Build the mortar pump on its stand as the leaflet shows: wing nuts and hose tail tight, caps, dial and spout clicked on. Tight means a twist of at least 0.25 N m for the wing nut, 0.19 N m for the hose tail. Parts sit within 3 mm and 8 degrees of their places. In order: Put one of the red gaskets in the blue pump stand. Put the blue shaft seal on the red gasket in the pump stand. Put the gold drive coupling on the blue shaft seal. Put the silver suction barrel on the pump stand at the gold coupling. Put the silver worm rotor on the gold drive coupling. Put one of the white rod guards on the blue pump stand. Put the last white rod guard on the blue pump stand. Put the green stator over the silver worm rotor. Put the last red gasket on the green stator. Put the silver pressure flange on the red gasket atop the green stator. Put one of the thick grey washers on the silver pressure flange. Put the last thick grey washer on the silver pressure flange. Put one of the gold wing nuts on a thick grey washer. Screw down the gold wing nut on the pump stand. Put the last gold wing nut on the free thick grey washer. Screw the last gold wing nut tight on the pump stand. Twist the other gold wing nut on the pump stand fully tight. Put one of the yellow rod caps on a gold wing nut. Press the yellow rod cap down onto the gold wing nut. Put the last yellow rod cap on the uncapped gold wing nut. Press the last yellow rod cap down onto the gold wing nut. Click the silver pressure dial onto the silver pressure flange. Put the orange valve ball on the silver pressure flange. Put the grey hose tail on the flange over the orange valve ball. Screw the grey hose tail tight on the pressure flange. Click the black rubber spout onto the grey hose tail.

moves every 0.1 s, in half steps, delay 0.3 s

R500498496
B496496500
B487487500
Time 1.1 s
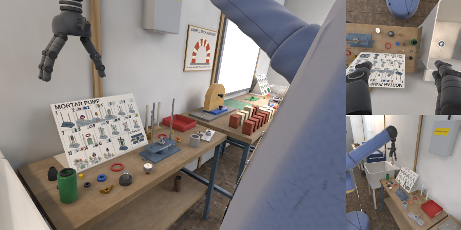C519 R423525411500600500435500424152t500408677i515590678m485590678e525435448

B477477500
B471471501
B471471501
R500498500 B478478500
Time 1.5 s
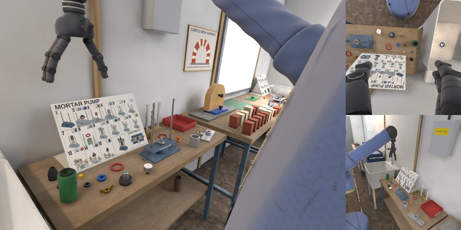C519 R427526411501600500435500424152t500408677i515590678m485590678e529435448

B490489499
hold
hold
hold
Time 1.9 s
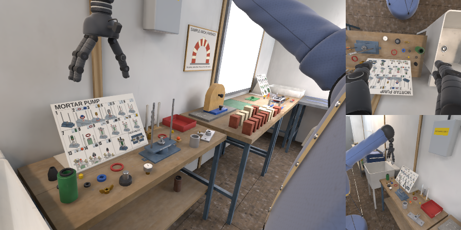C519 R444524413499600500435499424152t500408677i515590678m485590678e544435450

hold
hold
hold
hold
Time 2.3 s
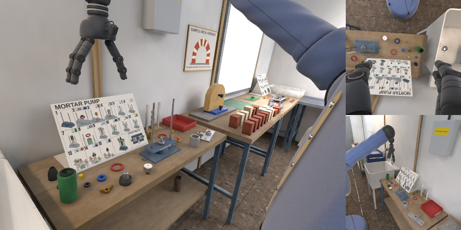C519 R442526413500600500435500424152t500408677i515590678m485590678e545435450

R498498496
R502492497
R504482498e501490503
R502472497e498476503
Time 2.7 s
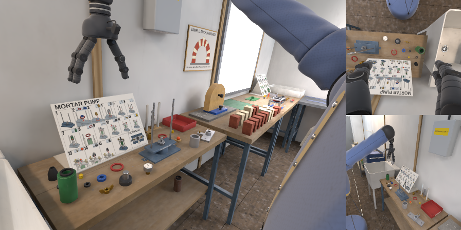C519 R443525413500600500435500424152t500408677i515590678m485590678e545435450

R500462496e496466502
R500454496e496462500
R499444497e498458499
R499446497e498458499
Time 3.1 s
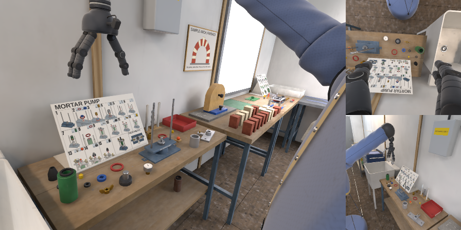C519 R443521413500600500435500424152t500408677i515590678m485590678e546431450

R500450496e498460499
R500460496e497466501
R499462497e496466502
R499460497e496464502
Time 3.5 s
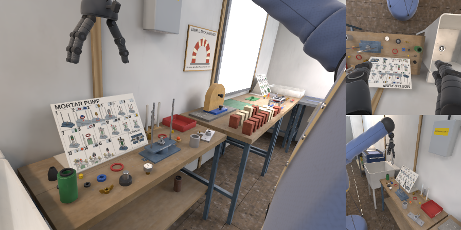C519 R443510413500600500435500424152t500408677i515590678m485590678e546421449

R500456496e497462501
R502454497e497464501
R502458497e496466502
R500460496e496464502
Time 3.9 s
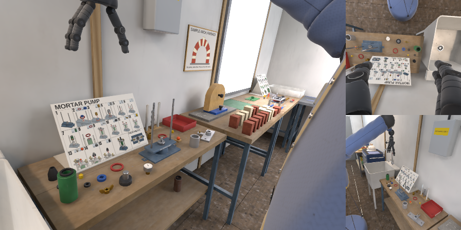C519 R443501413500600500435500424152t500408677i515590678m485590678e546413449

R499458497e497462501
R499456497e497462501
R500456496e497464501
R500458496e496466502
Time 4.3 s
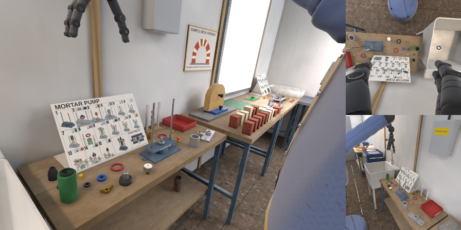C519 R443493413500600500435500424152t500408677i515590678m485590678e546404450

R500456496e497462501
R500456496e497462501
R500458496e496464502
R502468497e497468505
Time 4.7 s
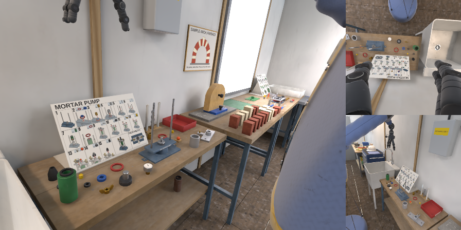C519 R443483413500600500435500424152t500408677i515590678m485590678e546395449

R502478497e497478505
R500488496e496492502
hold
hold
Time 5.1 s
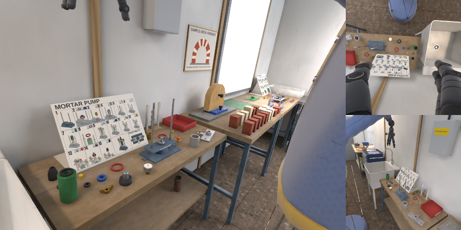C519 R443476413500600500435500424152t500408677i515590678m485590678e546386450

hold
hold
R502496497
hold
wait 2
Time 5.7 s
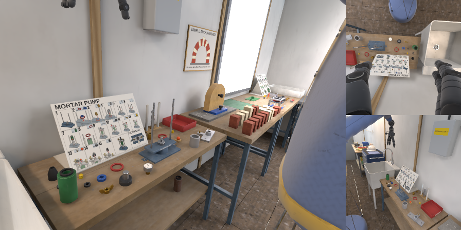C519 R443475413500600500435500424152t500408677i515590678m485590678e545385450

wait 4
R501504498500502500500t500502500i500498500m500498500e499500502
R501518503500504500500t500511500i500489500m500489500e502498501
R502552508500506500500t500512500i500488500m500488500e505492498
R505586512500508500500t500510499i500490499m500490499e499518513
R505606515502510501500t500508499i500490499m500490499
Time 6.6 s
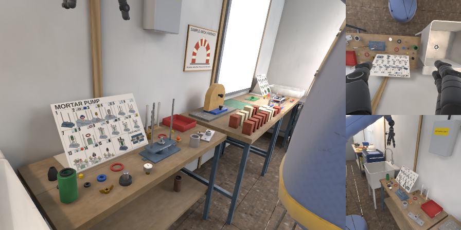C519 R443476414500600500434500425152t500410677i515588678m485588678e546384450

R505616519499510502500t500506500i500489500m500489500
R505618519499510502500t500506500i500488500m500488500e486574545
R506618517500510500500t500507500i500488500m500488500e485572538
R506616513502510501500t500507500i500488500m500488500e484572532
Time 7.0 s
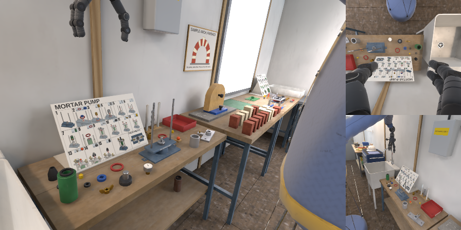C519 R444496417500600501430501429125t500424676i515572678m485572678e545388453

R505616515501510503500t500508500i500488500m500488500e485574531
R505616515501510503500t500508500i500488500m500488500
R506618517501510503500t500509500i500488495m500488495
R505616519499510502500t500509500i500488490m500488490e486578524
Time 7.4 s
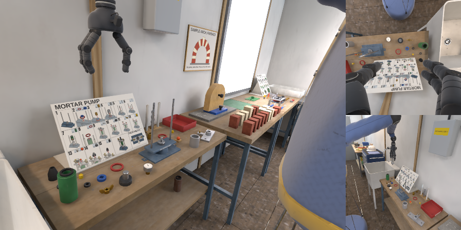C519 R445522422501600500424501435102t500433677i515557678m485557678e542403461

R506618517500510500500t500510500i500493493m500493493
R506618517502510501500t500509500i500496493m500495493
R505616516501510503500t500512492i500497494m500497494e488582516
R506618517501512503500t500512488e489584515
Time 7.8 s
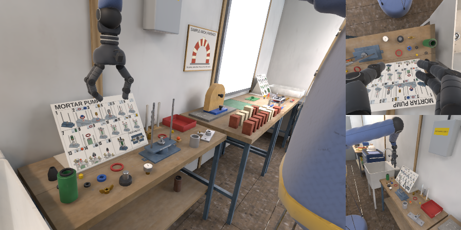C519 R446549426500600500419500441075t500444677i515541671m485541671e539420466

R505616516501510503500t500509494i500497498m500498498e486582508
R506618517502510501500t500508502i500493498m500493498e487584506
R505618516502510501500t500499500i500501500m500501500e488590505
R505616516501510503500t500501495i500501500m500501500e490588501
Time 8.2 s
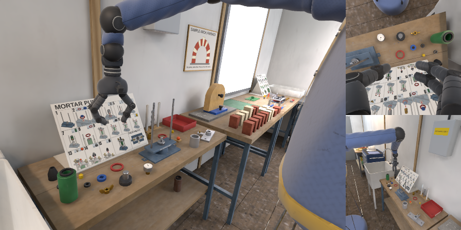C519 R447575431500600500415500448055t500459668i515537664m485537664e535437470

R504616514501508503500t500504495i500498499m500498499e491586500
R502608508t500498498i500502500m500502500e487582495
R502594504501502503500t500498498e489568491
R503572499501502503500i500503501m500503501
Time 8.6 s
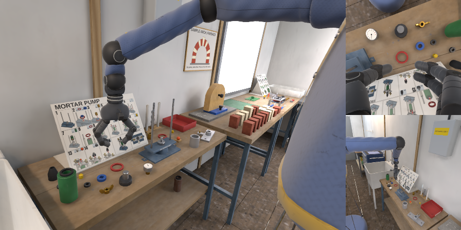C519 R448601435501600500411500454050t500463666i515535664m485535664e533455470

R500542500
R501520498
hold
hold
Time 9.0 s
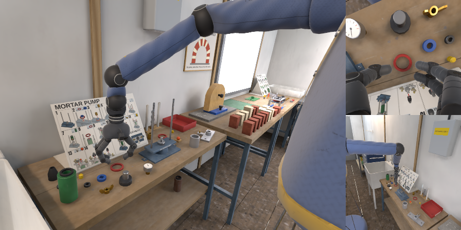C519 R449620436500600500410500456052t500462663i515537664m485537664e530469469

hold
hold
R499496497
R500494496
hold
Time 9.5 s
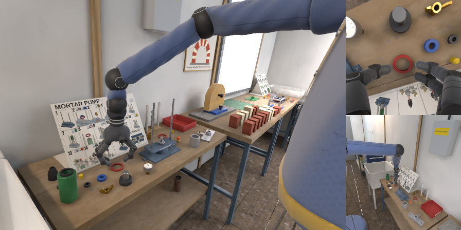C519 R449622436499600500410500456053t500462663i515537664m485537664e530471468

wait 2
R501500498
R503504499
R503508499501500498500
R503508499
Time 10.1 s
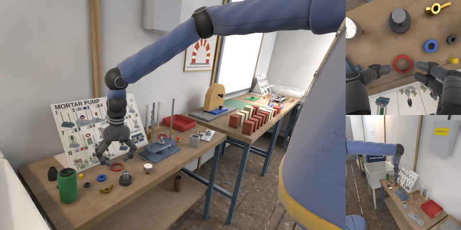C519 R449622436499600500410499456053t500462663i515537664m485537664e530471469

R503508499
R503508499
R503510499
R501510498
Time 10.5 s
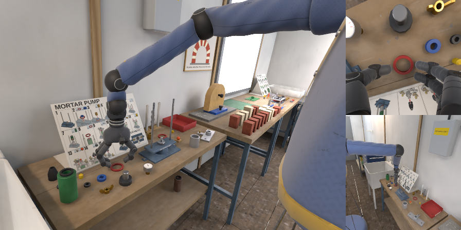C519 R449624436500600500410500456053t500462663i515537664m485537664e530472468

R499508497
R499506497
R501508498
R501508498
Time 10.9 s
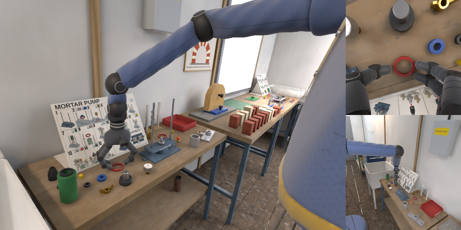C519 R450626436500600500410500456053t500462663i515537664m485537664e530474468

R499508497
R499508497
R501508498t500500499
R501496498
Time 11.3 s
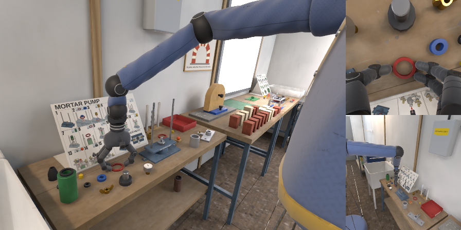C519 R450629437500600500410500456053t500462663i515537664m485537664e530476468

hold
R501498498t500500501
hold
hold
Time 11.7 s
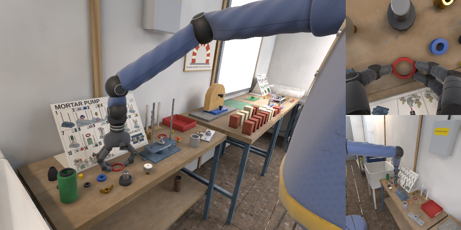C519 R449629437500600500410500456053t500462662i515537664m485537664e530477467

hold
Rt500499500
Rt500504496i500495496m500495496
hold
Ri500496497m500496497
Rt500497502i500502500m500497499
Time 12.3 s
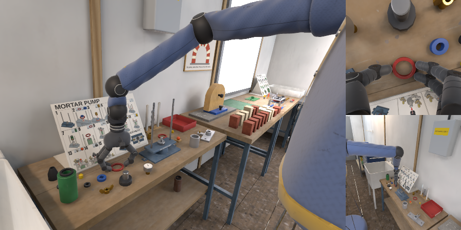C519 R450629437500600500410500456053t500462663i515537664m485537664e530476468

Rt500499502i500500499m500500499
R502500497t500502501i500498499m500499499
hold
Rt500503498i500497499m500497499
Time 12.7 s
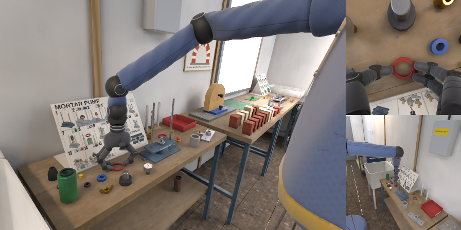C519 R450629437500600500410500456047t500464659i515534661m485533660e530476468

hold
hold
hold
R499500497
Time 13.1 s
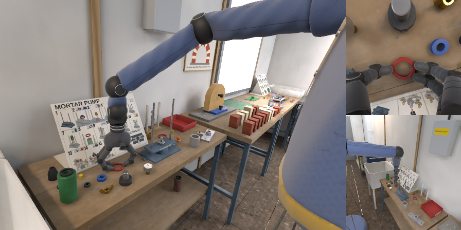C519 R450629436500600500410500456047t500464660i515534660m485533660e530477468

hold
R501500498
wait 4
R501490498
R501478498
R506460497500502500500
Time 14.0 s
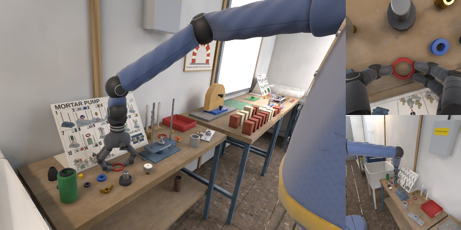C519 R450629436500600500410500456047t500464659i515534660m485533660e530477468

R520444493500506500500
R549434486500512500500e540458532
R579430478498518499500e552456541
R597432479499520497500
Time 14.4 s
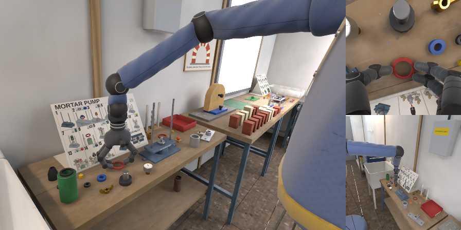C519 R450625436500600500410500456046t500464659i515533660m485533660e531474469

R605438486499522497500
R607438499498524499500
R609438514499524497500e597466548
R603442533499522497500e600460543
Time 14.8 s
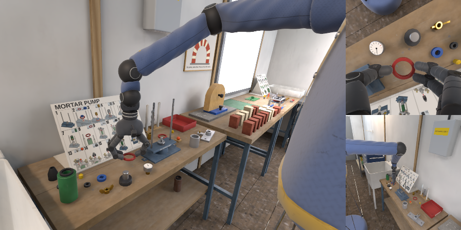C519 R465611433500600500406500467046t500464659i515533660m485533660e543465478

R600444550499522497500e611460543
R591448566499520497500e616466538
R583452577499518497500e616470531
R580458587499518497500e619478526
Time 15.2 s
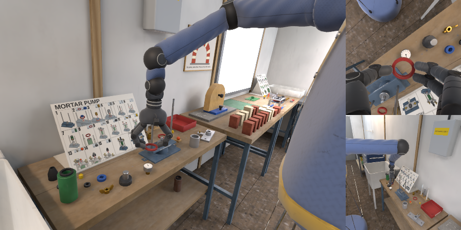C519 R488598436499600500401499484046t500464659i515533660m485533660e564456488

R576458589499516497500e622480521
R574458593499516497500e618480514
R560458589501514498500e597482507
R511464578501512498500e543484501
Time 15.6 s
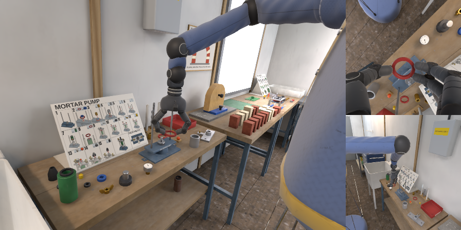C519 R507588452499600500400499498046t500464659i515533660m485532660e591449495

R460478558501510498500e479492497
R422492536e434500495
R408508516e413510492
R414538506e411526491
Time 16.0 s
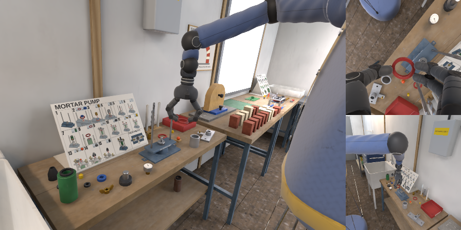C519 R518580471499600499400500509046t500464659i515533660m485532660e611445497

R432568503e420546491
R463588500e447558495
R489598499e467566497
R502584497e482554499
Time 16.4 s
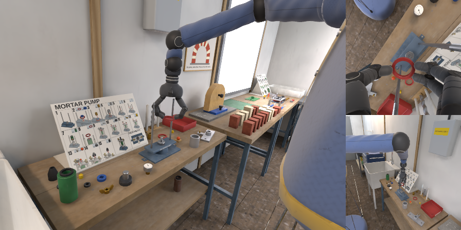C519 R501583477501600499401501511046t500464659i515533660m485532660e594446496

R503566495
R500548496
R502536497
R502518497
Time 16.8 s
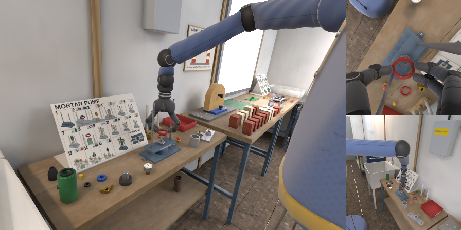C519 R496603478501600499401501511046t500464660i515533660m485532660e584458495

R501504498
hold
hold
hold
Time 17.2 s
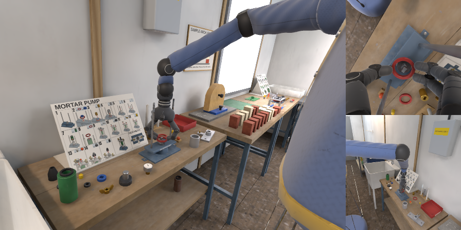C519 R496611478501600499401501511046t500464660i515533660m485532660e583463494

R498498496500500496500
R496498495501500494500
R496500495501500494500
R500504496i500496499m500497499
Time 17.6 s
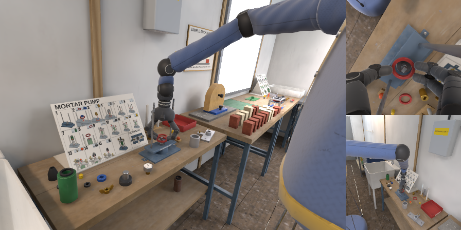C519 R496611478501600500401501511046t500464660i515533660m485532660e583463494

R502506497
R502506497
R499506497
R499508497
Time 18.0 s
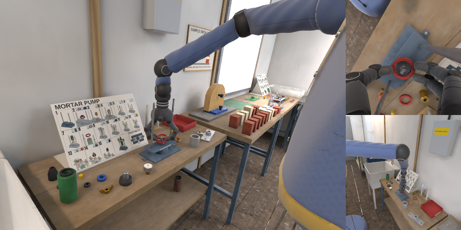C519 R495612477504600500401504511046t500464660i515533660m485532660e579464493

R501508498e506528501
R501506498e512536502
R501506498
R500506496
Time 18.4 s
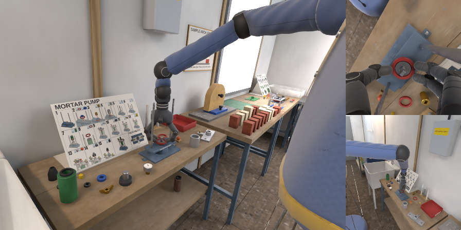C519 R495614477504600500401504511046t500464660i515533660m485532660e579465493

R499506497
R499506497
R501496498
hold
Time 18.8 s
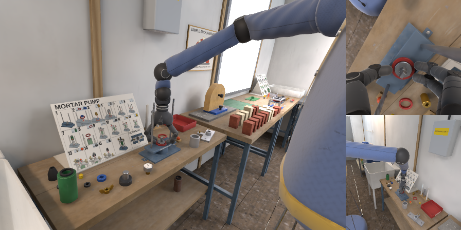C519 R495616478504600500401504511046t500464660i515533660m485532660e580470494

hold
hold
hold
hold
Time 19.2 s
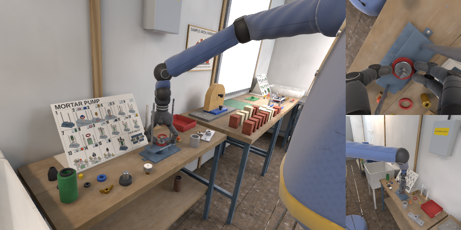C519 R495617478504600500401504511046t500463660i515533660m485532660e580470494

Rt500503500i500498499m500498499
Rt500501500i500499500m500499500
Rt500499501i500501500m500501500
R500498496t500498503i500502501m500502500
Ri500503502m500503501
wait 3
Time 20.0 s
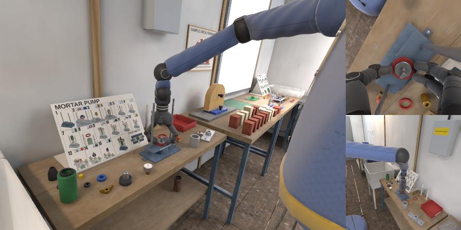C519 R495616478504600500401504511048t500462661i515533660m485533660e580470494

hold
Rt500500499
hold
Rt500500498
Rt500500501i500501501m500501501
R501496498t500500501i500501502m500502503
R501478498
R501456498i500501501
R499424497
R499398497e519446506
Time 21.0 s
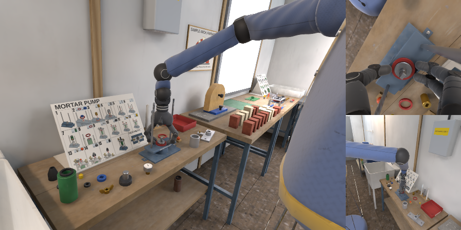C519 R495617477504600500401504511052t500461662i515536663m485536662e580470494

R499380497e519430504
R501370498e520430502
R501368498e525430500
R499364497e524430498
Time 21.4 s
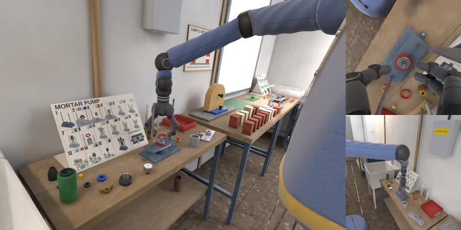C519 R495602477503600500401503511053t500462663i515537664m485537663e584462495

R494368490e515436495
R485370482499502497500e500434491
R461408455501504498500e459430479
R437454425500506500500e425446471
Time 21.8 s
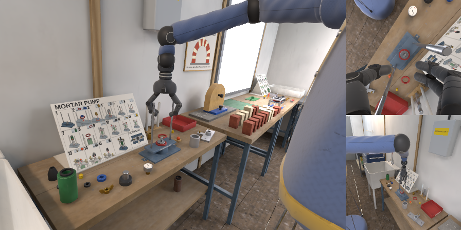C519 R496574477503600500401503511053t500461663i515537664m485537664e591446495

R422506410500508500500e403494472
R423544413500508500500e404530478
R427566415499508502500e404550478
R429570414499508502500e406554474
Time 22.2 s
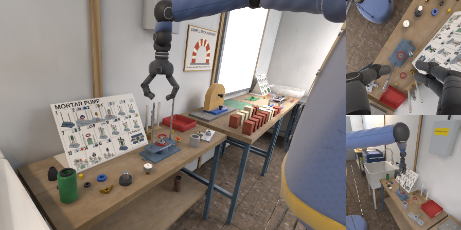C519 R488555468503600500401502514053t500461663i515537664m485537664e583432491

R431568415501506503500e406552467
R428568413500506504500e410558465
R427566415500508504500e415562463
R428568416500508504500e413560455
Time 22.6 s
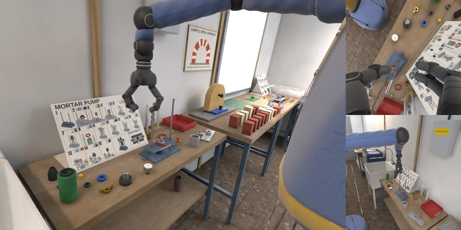C519 R471567451503600500402503520053t500461663i515537664m485537664e562439485

R432576418501508503500e417566453
R437582425501506503500e424570452
R445592434500506504500
R454606444
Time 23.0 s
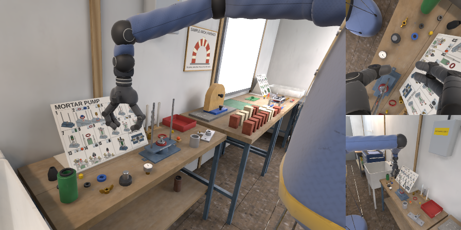C519 R455583432502600500403502525053t500461663i515537664m485537664e541451476

R469608462501504503500
R480604475
R491580488
R498556496
